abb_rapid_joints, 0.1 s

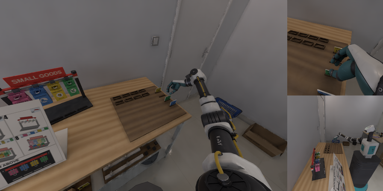R joints 46 59 61 86 -80 -10, 535 -562 101, 8 51 -86, 100 -5 7, 15, tips 15 31 125, 24 62 126, 6 61 125, -10 40 66, -22 39 59. Torso joints 250. Base. Head -31 33. Camera 127 -52 539, 65 -43 -62, -51 -86 6
MoveAbsJ [46.1,59.3,60.9,85.6,-80.5,-10.0], vmax, fine, tool0;
g_MoveTo 15.4;
Set_thumb [15.0,31.4,124.6];
Set_index [23.6,62.2,125.6];
Set_middle [6.3,61.4,125.0];
Set_ring [-9.9,40.0,66.1];
Set_little [-21.7,39.2,59.1];
Set_torso [250.4];
Set_base [0.0,0.0,0.0];
Set_head [-30.8,32.5];

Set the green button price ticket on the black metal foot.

MoveAbsJ [44.9,59.0,59.9,85.7,-78.7,-12.0], vmax, fine, tool0;
Set_thumb [14.9,31.1,124.0];
Set_ring [-9.9,40.1,65.7];
Set_little [-21.2,39.3,58.2];
